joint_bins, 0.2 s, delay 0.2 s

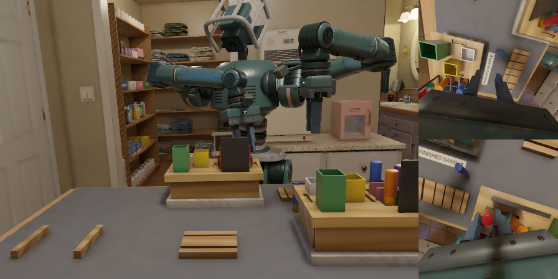R joints 100 -6 -97 84 -87 71 35, 411 162 165, 14 21 -97, 82 -57 -1, 32. L joints 119 60 -110 91 -76 95 -37, 473 361 246, 0 -1 -100, -91 -41 0, 31. Torso joints 438. Base. Camera 1238 494 365, -86 -47 -18, -47 88 -4

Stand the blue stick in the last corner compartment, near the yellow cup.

138 134 140 125 140 142 116 166 116 131 125 145 119 112 141 96 128 128 128 128
